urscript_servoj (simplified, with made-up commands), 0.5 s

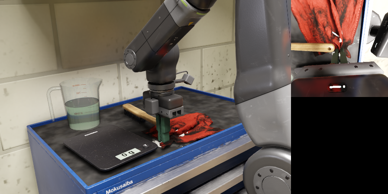R joints -16 20 108 0 53 96, 416 35 18, 0 0 -100, -99 -16 0, 5. Torso joints 458. Camera -206 386 343, 86 -42 -28, -45 -89 -6
servoj([-0.2790, 0.3408, 1.8835, 0.0044, 0.9194, 1.6822])
rq_move(244)
set_torso([0.458])

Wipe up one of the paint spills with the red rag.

servoj([-0.3542, 0.3146, 1.8507, 0.0042, 0.9762, 1.7574])
rq_move(255)
